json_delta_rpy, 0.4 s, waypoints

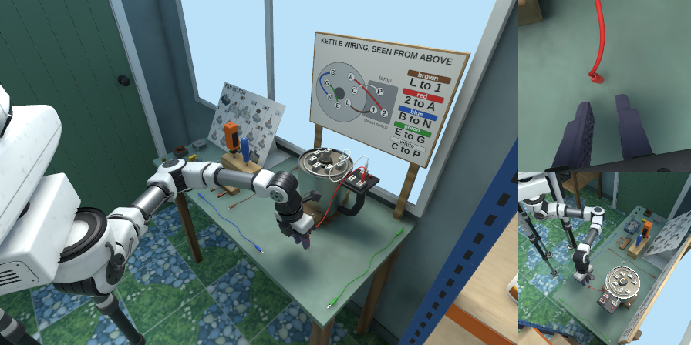R 740 69 51, 25 -8 -97, 41 -89 18, 22. Base. Camera 503 -428 726, 19 78 -60, 96 -27 -5

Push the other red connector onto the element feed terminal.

{"arm": {"position": {"x": 23.1, "y": 8.4, "z": -18.7}, "rotation": {"roll": -2.8, "pitch": 0.0, "yaw": 3.7}}}
